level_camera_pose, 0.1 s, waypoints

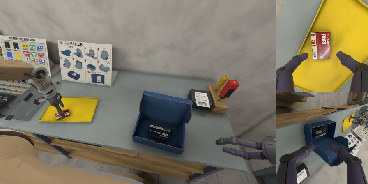R 284 412 137, -62 70 36, -68 -70 19, 36, tips 0 -26 146, 0 26 147. L -456 615 416, 0 100 -1, -50 1 87, 67, tips 0 43 146, 0 -41 147. Base. Head 25 47. Camera 1508, 0 73 68, 100 0 0
R571603284438570536432430519036t500500500i500500500 L386654354500600499450501587067t500500500i500500500 B500500500 E500500

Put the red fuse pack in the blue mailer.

Ri500500501 L386659354500600500450500587068t500501500i500499500 E504500
